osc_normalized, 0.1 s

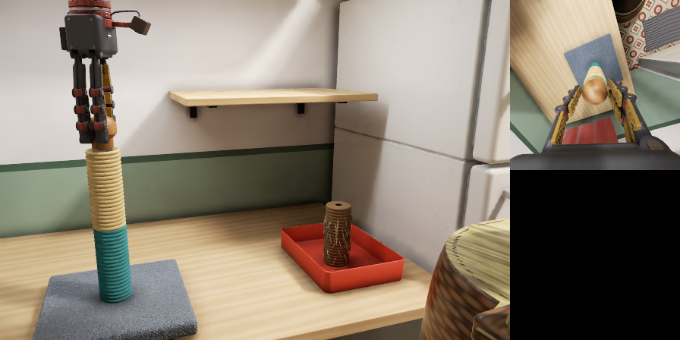R 547 487 345, 0 0 -100, -93 38 0, 58. Camera -212 513 445, 90 -36 -24, -38 -93 0

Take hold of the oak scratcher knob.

[0.000, 0.002, 0.000, 0.002, 0.008, 0.325, 0.12]
